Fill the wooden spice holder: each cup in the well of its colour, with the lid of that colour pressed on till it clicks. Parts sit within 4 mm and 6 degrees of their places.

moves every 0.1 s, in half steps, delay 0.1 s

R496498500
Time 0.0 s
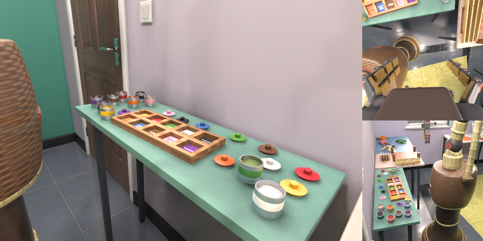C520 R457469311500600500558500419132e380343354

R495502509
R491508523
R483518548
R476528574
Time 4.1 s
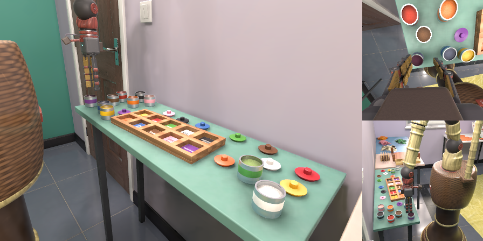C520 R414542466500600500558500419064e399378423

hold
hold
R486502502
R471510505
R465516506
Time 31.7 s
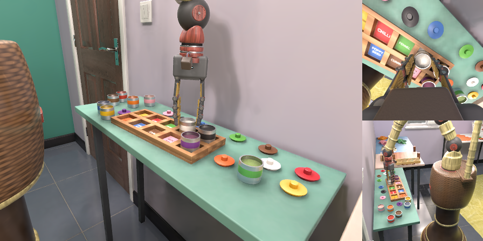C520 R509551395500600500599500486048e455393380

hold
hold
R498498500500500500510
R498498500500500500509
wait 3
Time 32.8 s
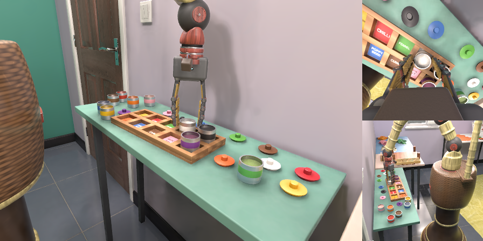C520 R509551395500600500599500486057e455393380

R490450513
R480458534500502500500
R467478563500506500500
R456494588500508500500
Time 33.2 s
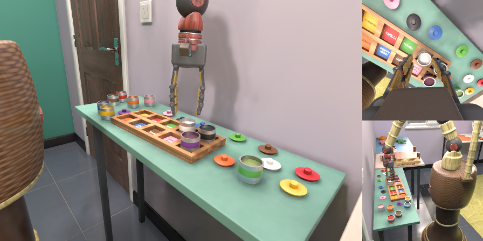C520 R507542399500600500599500485057e450386381

R449498599500512500500
R446496603500514500500
R444496602500514500500
R446496601502514500500
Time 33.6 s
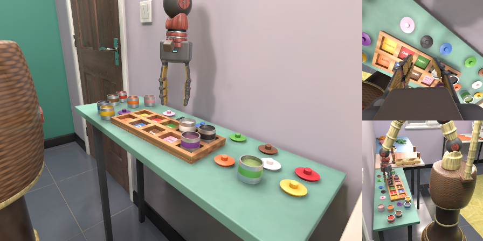C520 R498542419500600499597500477057e444385392

R446496601502516500500
R448496601502516500500
R448498603502516500500
R448498603502514502500
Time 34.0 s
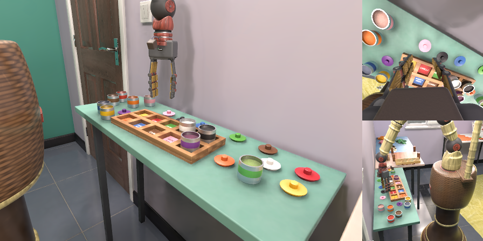C520 R486541441501600499594499466057e437386405

R448498601502514502500
R449500597502512500500
R451504593502510500500
R461508578504508500500
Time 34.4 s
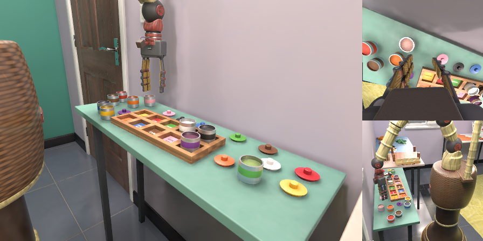C520 R475542463500600499590499457057e430389417

R474514551
R485512525502502502500
R495504506
hold
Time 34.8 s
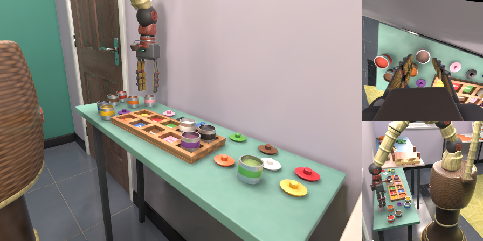C520 R469545476500600499588500453057e428394424

hold
hold
hold
hold
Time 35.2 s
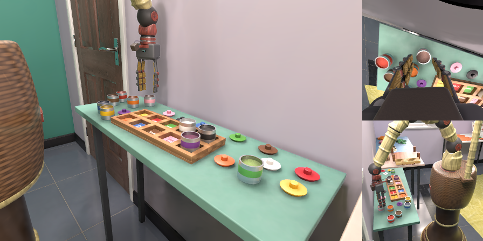C520 R469545476500600500588500453057e428394424

R500498496
hold
hold
hold
R500514496
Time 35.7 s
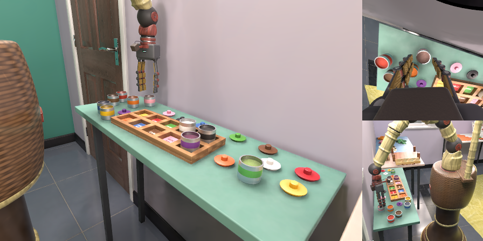C520 R469545476500600500588500453057e428394424

R503532494500500498488
R501536494
R500526498
R500512498
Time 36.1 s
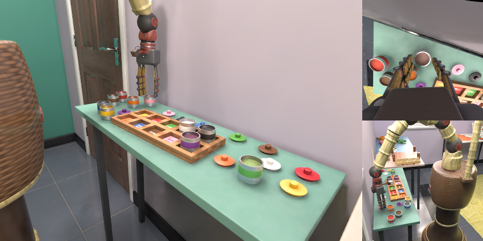C520 R470551475500600499588500453057e429398426

hold
hold
hold
hold
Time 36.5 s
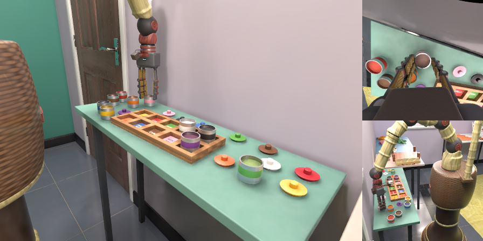C520 R470553475500600500588499453048e430399426

R500496498500500500496
hold
hold
R500480496
R501464492
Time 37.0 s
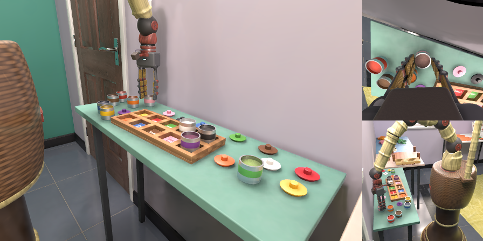C520 R470553476500600499588499453048e430399427

R507442475
R511432453500498502500
R520434430500494502500
R524448412500492500500
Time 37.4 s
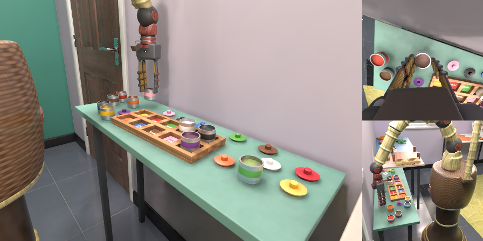C520 R471543471500600500589500454048e428391421

R525466402500492500500
R527476398498490500500
R528488396498488500500
R530492397498488500500
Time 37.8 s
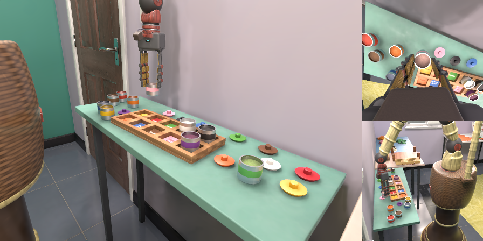C520 R476535451500600501591500460048e430382408

R530496395498486500500
R528496394498486500500
R528496394498486500500
R528496394498488500500
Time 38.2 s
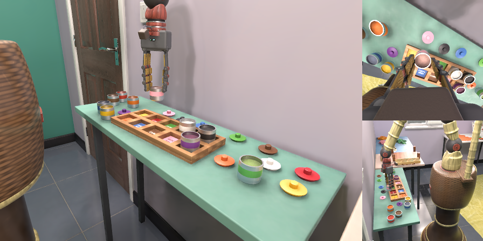C520 R483534429500600501595500469048e433378396

R530496397498488498500
R530498397498488498500
R530500397498488500500
R528500396498488500500
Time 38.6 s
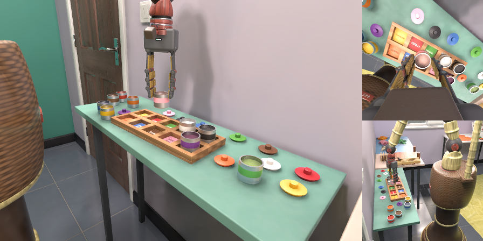C520 R489534407500600500597500478048e437376384

R527504402498490500500
R524508412498494500500
R517512436498496500500
R508514461
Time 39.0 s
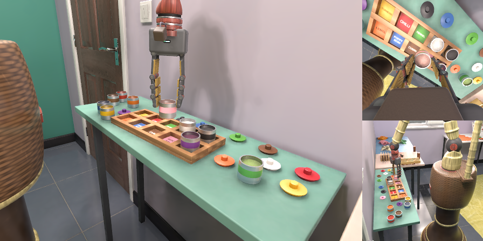C520 R495535387499600501599501485048e441377373

R502508484498498498500
hold
R498496502
hold
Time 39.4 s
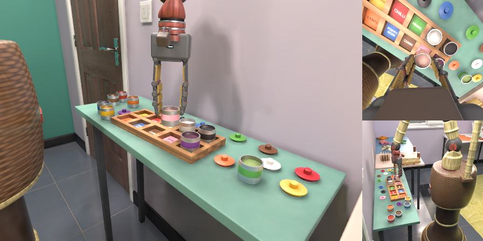C520 R496538381500600500599500486048e443378371

hold
hold
hold
R498496502
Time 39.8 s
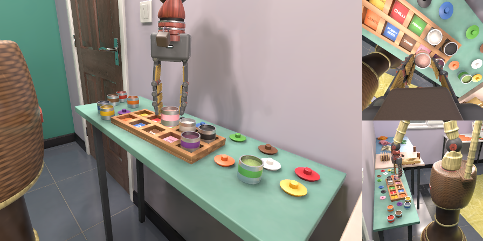C520 R496538381500600500599500486048e443379371

hold
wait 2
R498508500
R500524502
R500538502
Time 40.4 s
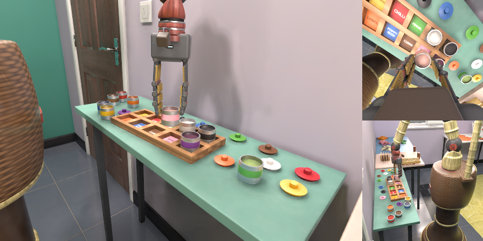C520 R496539382500600500599500486048e443379371

R500542502
R496538500
R496528500
R498518500
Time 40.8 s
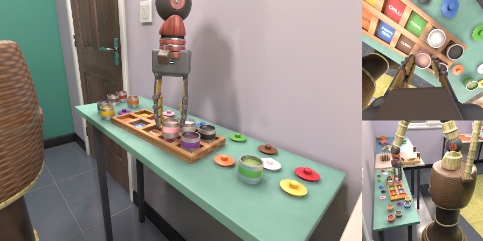C520 R497548382500600500599500486048e449385372

R498512500
R498506500
hold
hold
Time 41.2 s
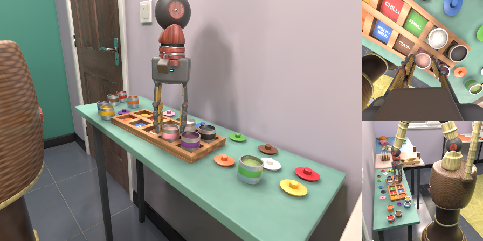C520 R497551382500600500599500486048e450388373

R498498500500500500510
hold
hold
hold
hold
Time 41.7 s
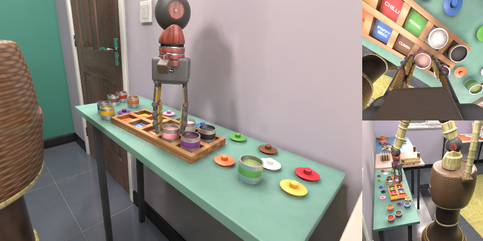C520 R497552382500600500599500486054e451388373

hold
R498488500
R498472500
R500458498
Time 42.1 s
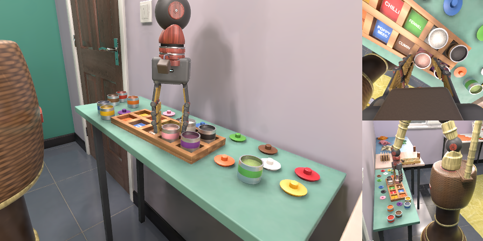C520 R497551382500600500599500486058e450388373

R503450494
R518456480
R540476462
R561494444
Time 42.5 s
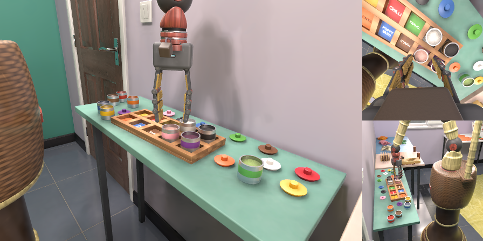C520 R499542380500600500599500486058e446382370

R574500434
R578498430
R578496428
R576496430
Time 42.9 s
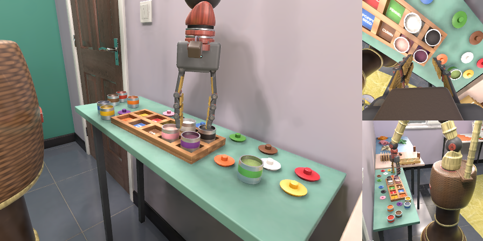C520 R514542367499600500599501486058e453386362

R576496430
R574500432
R572504436
R558508448
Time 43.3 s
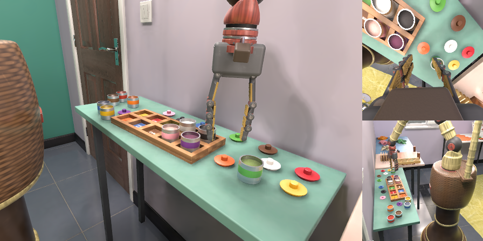C520 R530542352499600500599501486058e461394354

R536512466
R516510484
R502504496
hold
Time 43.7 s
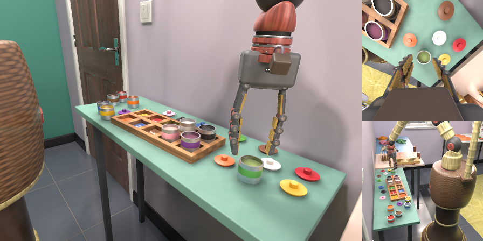C520 R540545343499600500599501486058e466400349

hold
R498496500
R498500500
R500514500
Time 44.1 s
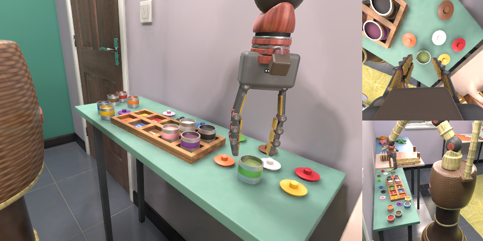C520 R540545343500600500599500486058e466401349

R502530500500500500487
R500534500
R498528502
R498512502
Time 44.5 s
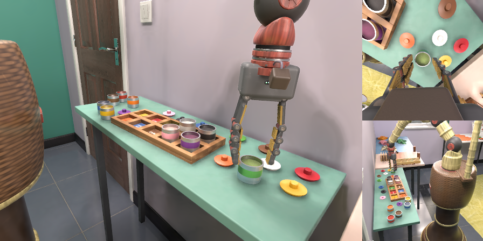C520 R541551343499600500599500486058e468405349

R496502502
hold
R496496500
hold
